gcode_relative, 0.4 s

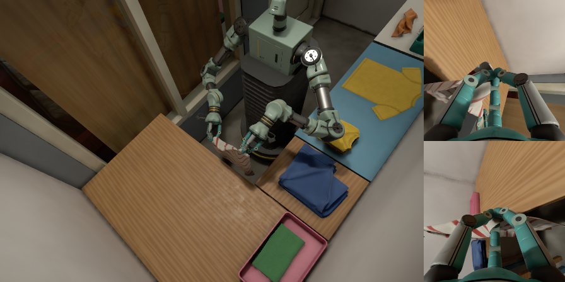R 602 -2 913, 77 54 -35, -40 -2 -92, 0, tips 0 -6 148, 7 1 147, -7 7 149. L 604 252 1106, 91 -5 -41, 41 9 91, 0, tips 0 7 148, 1 -3 146, -8 -3 149. Base. Camera 954 615 2204, -23 -42 -88, -68 72 -16

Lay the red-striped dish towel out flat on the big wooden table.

T1 G91 G1 X0.0 Y0.0 Z0.0 A0.0 B0.0 C0.0 S45.0
T2 G91 G1 X0.0 Y0.0 Z0.0 A0.0 B0.0 C0.0 S45.0
M100 (base) 86.2 3.3 -0.1
